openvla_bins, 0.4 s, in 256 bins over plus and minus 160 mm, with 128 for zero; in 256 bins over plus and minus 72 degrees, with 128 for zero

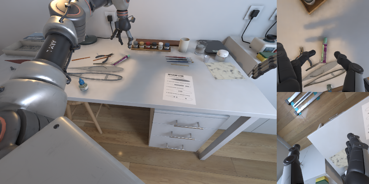R 482 -42 402, 0 70 71, -82 -41 40, 126, tips 0 -75 145, 23 74 147, 0 74 147, -23 74 147. L -85 -302 756, 0 70 71, 72 50 -49, 52, tips 0 42 145, 23 -102 129, 0 -28 147, -23 -102 129. Camera 426, 0 -70 -71

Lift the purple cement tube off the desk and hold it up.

128 128 128 128 128 128 255 128 128 128 128 128 128 128 128 128 128 128 128 128 132 132 128 128 128 70 128 124 127 128 128 128 128 133 126 128 128 128
